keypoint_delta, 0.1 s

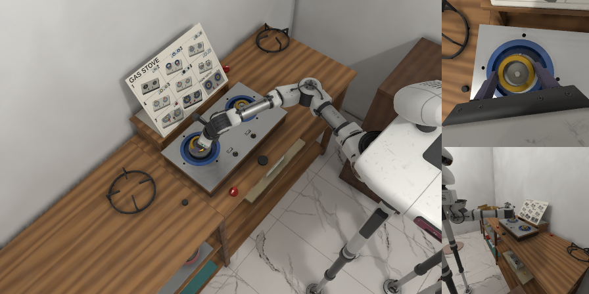R -168 1331 858, -47 86 19, 37 0 93, 76. Base. Camera 2263, -5 85 53, 100 6 0

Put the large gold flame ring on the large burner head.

R500501501505502509498502490 B500500500
